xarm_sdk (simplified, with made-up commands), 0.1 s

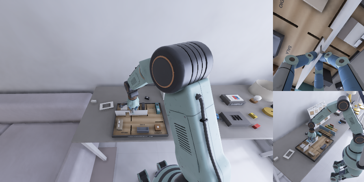R 439 58 92, -2 -1 -100, 94 -33 -2, 2, tips 0 -12 147, 5 5 146, -7 5 145. Base. Camera 51 181 692, 67 -26 -69, -36 -93 0
arm.set_servo_cartesian([438.9, 58.1, 91.8, -179.1, 0.8, 70.5])
arm.set_gripper_position(13)
arm.move_thumb(0.0, -11.7, 146.5)
arm.move_index(4.9, 5.1, 145.6)
arm.move_middle(-6.7, 5.1, 144.6)
base.move(0.0, 0.0, 0.0)

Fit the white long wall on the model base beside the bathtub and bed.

arm.set_servo_cartesian([438.1, 57.9, 89.3, -179.1, 0.5, 70.2])
arm.set_gripper_position(0)
arm.move_thumb(0.0, 1.2, 139.6)
arm.move_index(-8.8, -5.2, 135.6)
arm.move_middle(5.2, -3.1, 136.6)
base.move(0.1, 0.2, 0.0)
